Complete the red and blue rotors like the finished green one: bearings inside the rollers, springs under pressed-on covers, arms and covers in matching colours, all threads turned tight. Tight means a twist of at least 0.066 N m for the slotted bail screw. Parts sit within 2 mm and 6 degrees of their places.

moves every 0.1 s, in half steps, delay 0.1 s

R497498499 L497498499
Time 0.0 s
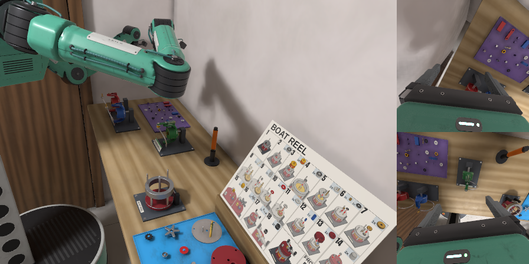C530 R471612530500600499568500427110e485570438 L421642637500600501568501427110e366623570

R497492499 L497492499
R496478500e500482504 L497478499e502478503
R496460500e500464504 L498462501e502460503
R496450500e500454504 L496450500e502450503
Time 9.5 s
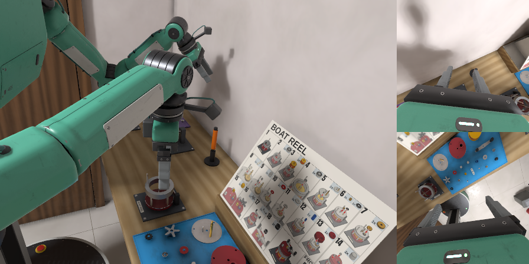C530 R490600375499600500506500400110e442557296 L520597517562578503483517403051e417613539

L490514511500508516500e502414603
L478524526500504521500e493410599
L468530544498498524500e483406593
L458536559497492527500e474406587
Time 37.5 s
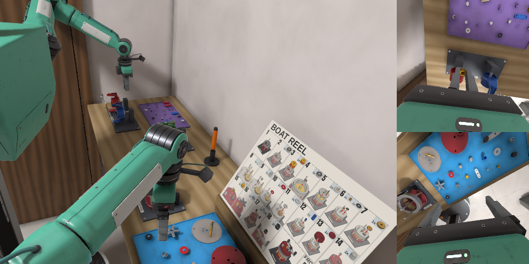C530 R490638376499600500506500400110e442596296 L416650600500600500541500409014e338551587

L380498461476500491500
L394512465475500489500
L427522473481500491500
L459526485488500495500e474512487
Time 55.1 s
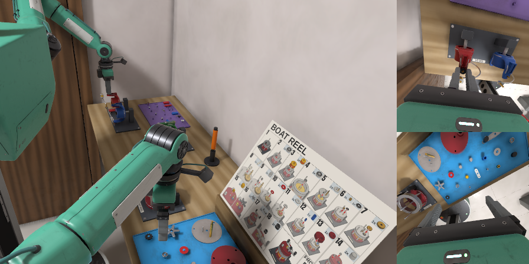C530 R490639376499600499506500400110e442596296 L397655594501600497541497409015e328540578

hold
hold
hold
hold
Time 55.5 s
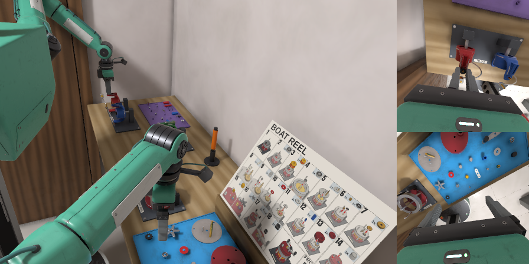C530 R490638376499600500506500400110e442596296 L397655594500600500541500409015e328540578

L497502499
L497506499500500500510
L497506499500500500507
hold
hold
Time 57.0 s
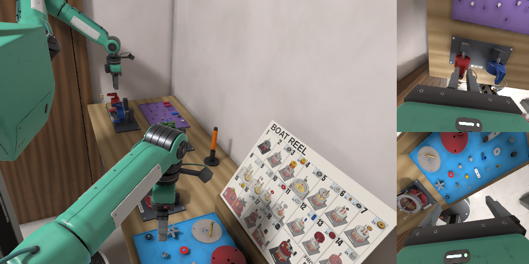C530 R490638375499600500506500400110e442596296 L409649599499600499541500409018e332542581

L601538543
L600548541
L600548541
L600550541
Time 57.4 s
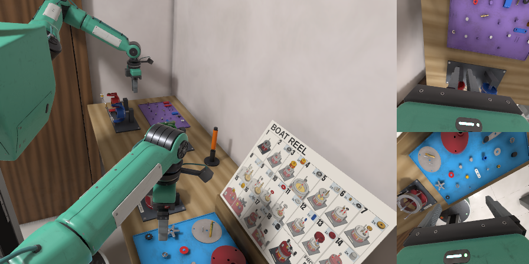C530 R490638376499600499506500400110e442596296 L431658608499600499541499409018e349556591

L599550542
L601550543
L601550543
L598548540
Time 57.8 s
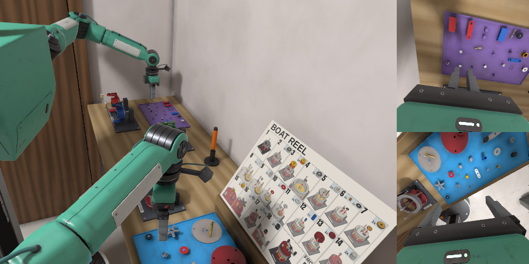C530 R490638376499600499506500400110e442596296 L452668617499600499541499409018e367574595

L591544537
L570534529e585556483
L549522520
L522506510504498500500
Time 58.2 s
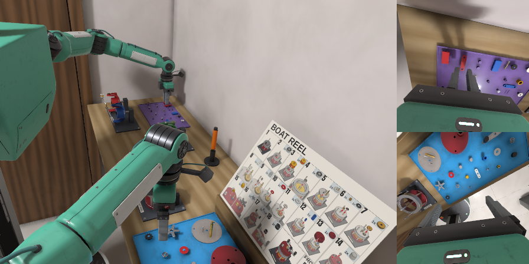C530 R490639376499600499506499400110e442596296 L470677624499600499541499409018e386590592

L504500502
L497496502502500499500
hold
L497498499
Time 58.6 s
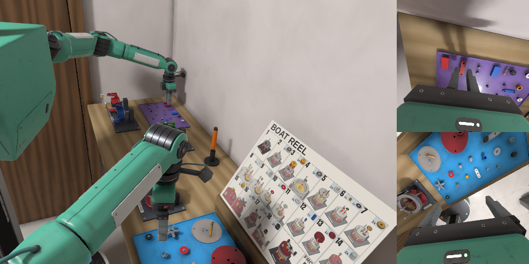C530 R490638376499600499506500400110e442595296 L471678625499600500541500409018e390592591

hold
L499506498
L497514499
L497516499500498500500
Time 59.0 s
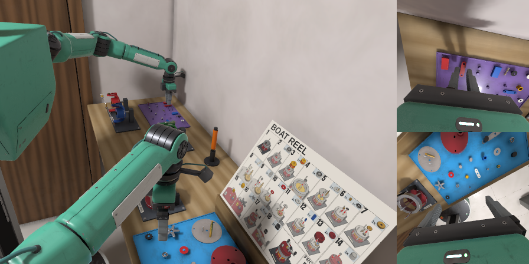C530 R490638376499600500506500400110e442596296 L472679625499600500541500409018e390592591

L499512498
hold
L499500498
L497498499502500499482
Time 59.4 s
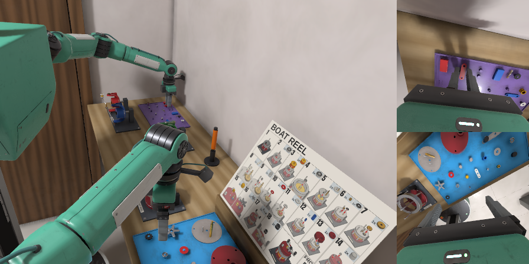C530 R490639376499600499506500400110e442596296 L471682625499600500542500409018e391594591

hold
L498496497
hold
hold
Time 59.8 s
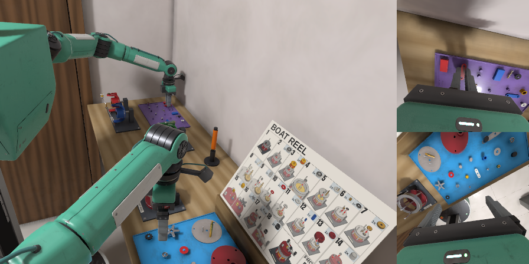C530 R490638376499600499506500400110e442596296 L471682625500600501542501409011e391594591

hold
L497482499
L494466497
L481458491
L463460484
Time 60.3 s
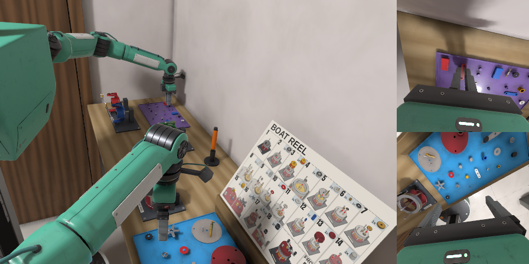C530 R490639376499600499506500400110e442596296 L471680625499600501542501409011e390592592

L437456475
L418450467
L405446460
L402446460498502501500
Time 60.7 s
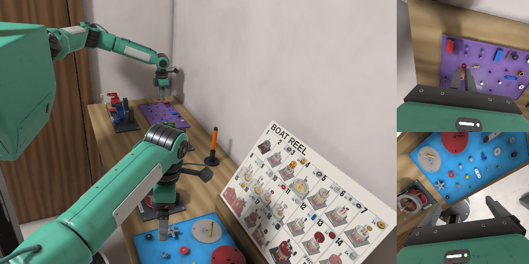C530 R490639376499600499506500400110e442596296 L460670621500600501542501409011e376582595

L402448460
L402448460e416422487
L402448460e416426479
L400446459e415428473
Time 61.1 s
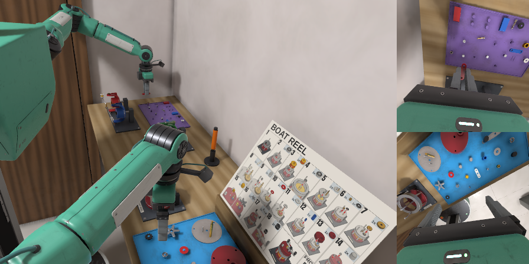C530 R490639376499600499506500400110e442596296 L440660613500600501541501409011e358565594

L400450459497500499500
L400456459495500499500
L398470456489500497500
L397486454484500493500
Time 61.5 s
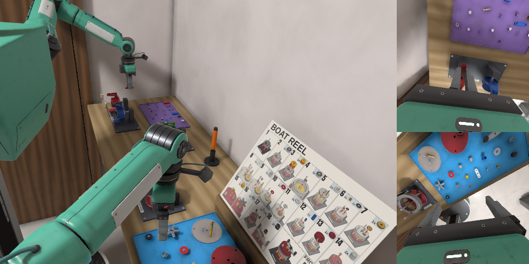C530 R490638376499600500506500400110e442596296 L419650605500600500541499409011e340549587

L398504453479500492500
L407514455476502491500e430490460
L432522468482502492500
L458524480490500494500
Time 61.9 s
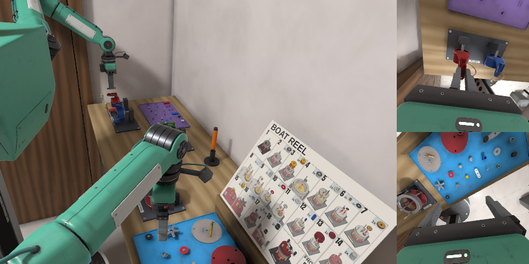C530 R490639376499600500506500400110e442596296 L399650595506599486541485410011e324542577

L482516492
L495506496498500501500
hold
L497498499500500500500
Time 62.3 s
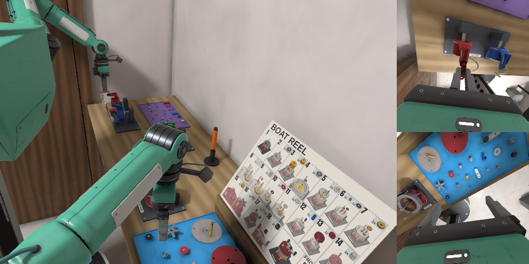C530 R490639376499600500506500400110e442596296 L394654593508598481540479411011e321543575

hold
L497502499
L497506499
hold
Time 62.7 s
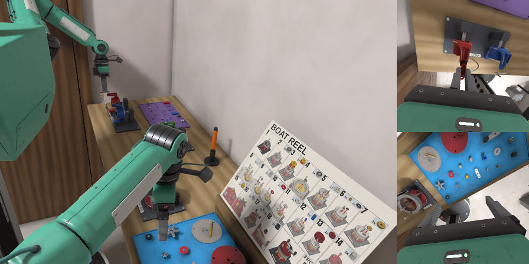C530 R490638376499600500506500400110e442596296 L393654593508598481540479411011e321543575

L501500497
L501498495
L499500494503500501500
L498500497510500506500
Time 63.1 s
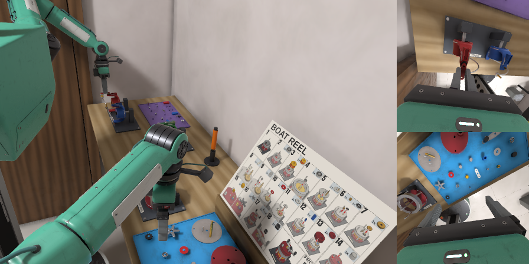C530 R490638376499600499506500400110e442596296 L394655593508598481540479411011e321543576

L496500498519500509500
L497502499525500511500
L497504499525500511500
L499504498516500507500
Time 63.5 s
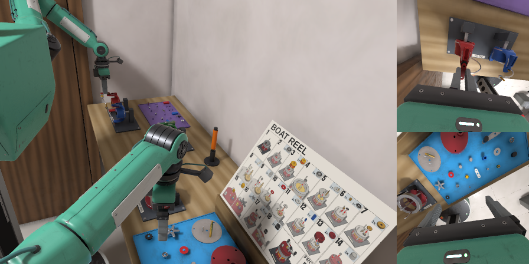C530 R490639376499600500506500400110e442596296 L393655593503600493541492409011e325539576

L499504498
hold
hold
L498498501490500494500
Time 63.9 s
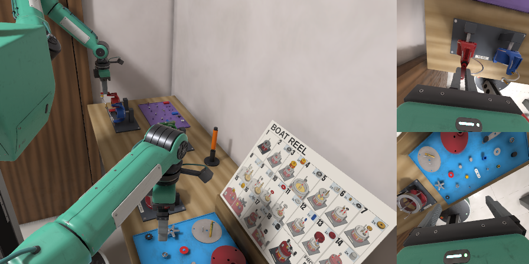C530 R490639376499600500506500400110e442596296 L393655593500600500541500409011e327537576

L501494502479500492500
L499494503474500487500
L497496499474500487500
L497498499483500491500
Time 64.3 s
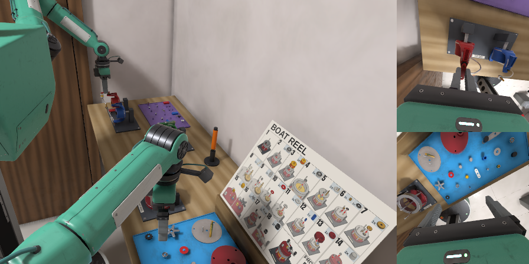C530 R490639376499600500506500400110e442596296 L394654593505599488541487410011e324540576

L499500498
L501502497
L501502495
L499500494
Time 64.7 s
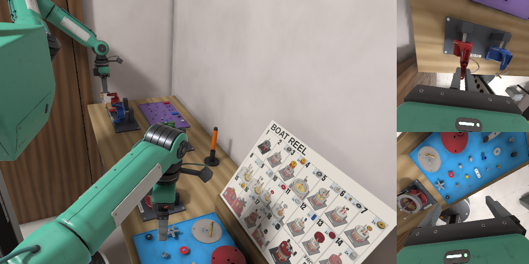C530 R490638376499600500506500400110e442596296 L394655593508598481540479411011e322542576

L499498494503500501500
L498498497512500505500
L497500499519500509500
L497500499525500511500
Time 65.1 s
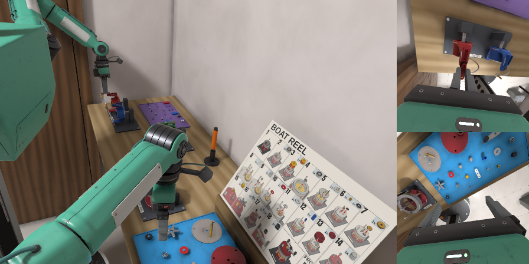C530 R490638376499600499506499400110e442596296 L394655592507598484541483410011e323541576

L498502501525500511500
L498500501516500507500
hold
hold
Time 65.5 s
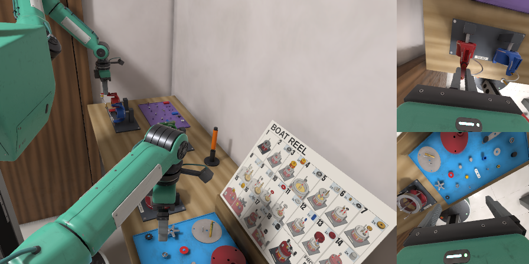C530 R490639376499600500506500400110e442596296 L394656593500600500541500409011e329536577

L497498499500500500510
L497498499500500500508
L497498499
hold
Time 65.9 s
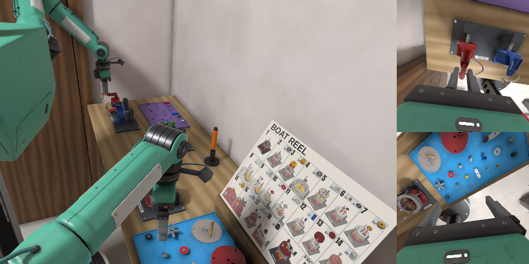C530 R490638376499600500506500400110e442596296 L394656593499600500541500409019e329536577

hold
hold
L500482500
L508468502500500500496
L532466511
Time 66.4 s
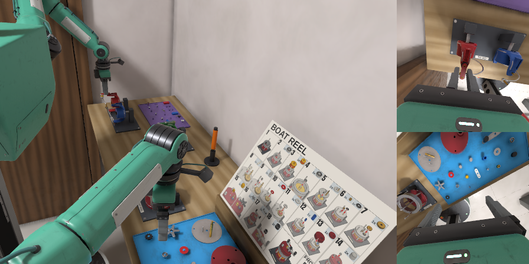C530 R490639376499600499506500400110e442596296 L394655593499600499541500409019e328536577

L558476524
L588488539e545546541
L604502548502500499500e560564551
L606530547
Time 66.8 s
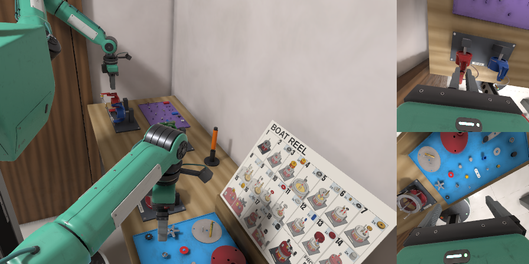C530 R490639375499600500506500400110e442596296 L405649598499600500541500409015e333540580

L600556544
L593572541
L590580540
L581580536
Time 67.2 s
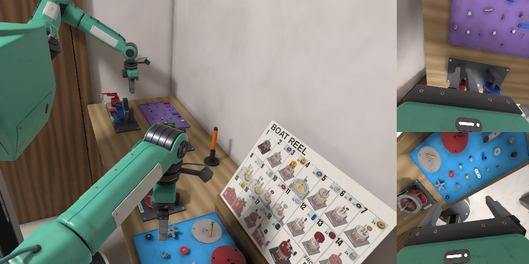C530 R490638376499600499506500400110e442596296 L427660608499600500541500409015e349556591

L576578535
L559562526
L540542516
L518518511
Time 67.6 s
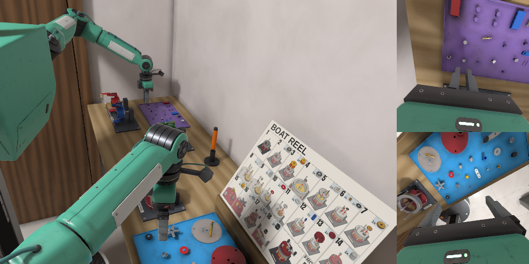C530 R490639376499600499506499400110e442596296 L443675615499600500541500409015e365573595

L504504502
hold
hold
L498506501500500500500
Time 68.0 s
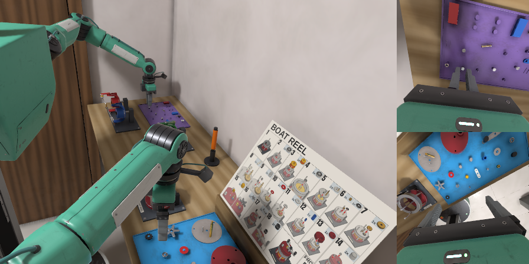C530 R490638376499600500506500400110e442596296 L446678616500600500541500409015e368576595

L498516501
L499518498
L499512498
L499504498
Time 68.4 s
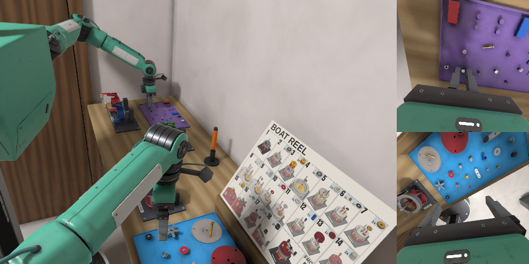C530 R490639376499600499506500400110e442596296 L446681616500600500541500409015e369577595

hold
hold
L499498498500500500485
hold
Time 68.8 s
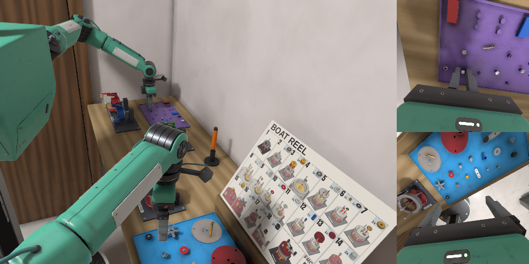C530 R490638376499600500506500400110e442596296 L446682616500600500541500409015e369578595

hold
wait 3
L497482499
L496468498
L493460495500498500500
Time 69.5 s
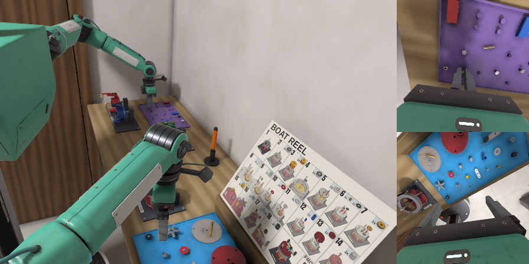C530 R490639376499600499506500400110e442596296 L446681616499600500541500409008e369577595

L485458490500492500500
L466452485500480500500
L445444474500466500500
L424430465500452500500
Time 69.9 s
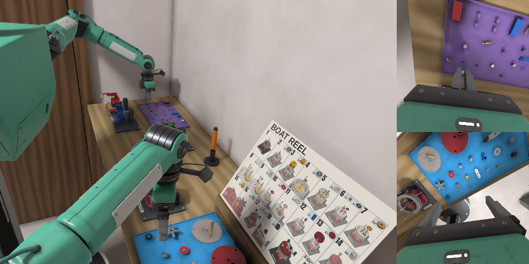C530 R490639376499600499506500400110e442596296 L443673615500600500547500412008e364571595

L414422460500444500500e420420477
L410418457500442500500
L413422458498444501500
L423436464498452501500
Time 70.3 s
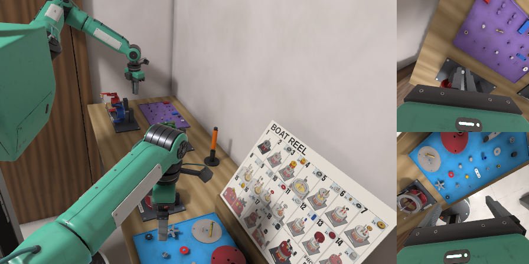C530 R490639376499600499506500400110e442596296 L426658607500600501576501435008e348554590

L431452469497460499500
L424472465499458498500
L410488460500452500500
L401504454500450500500e451452457
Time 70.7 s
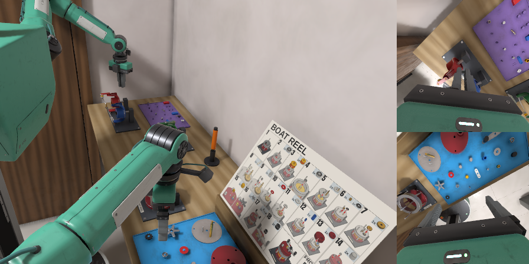C530 R490639376499600499506500400110e442596296 L411648600500600500593500463008e335541582

L404514454498452501500e456462461
L427520466498464501500
L454522481500478500500
L481514491500490500500
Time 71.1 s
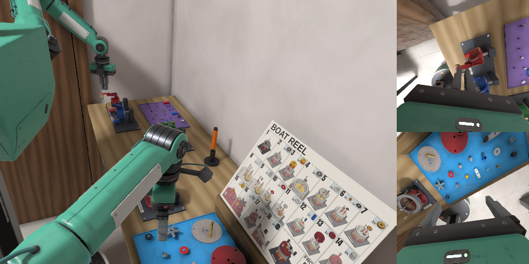C530 R490638375499600500506500400110e442596296 L392650592500600500600500495008e326532574

hold
L497498499
L497498499
hold
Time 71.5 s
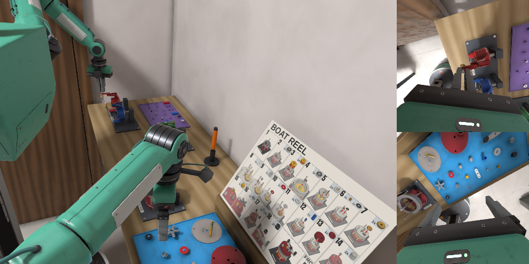C530 R490639376499600500506500400110e442596296 L390652591500600500600500499008e326532573

L497502499
L498504501
L498506501
L499504498
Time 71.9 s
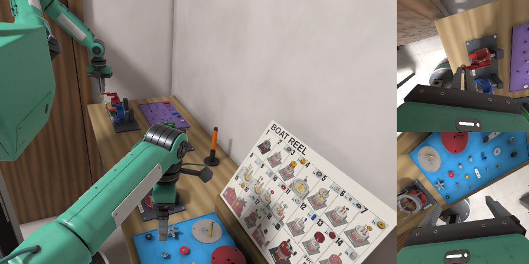C530 R490639376499600500506500400110e442596296 L390653591500600500600500499008e326532574

L498504497
L498506497
hold
L499498498500500500500
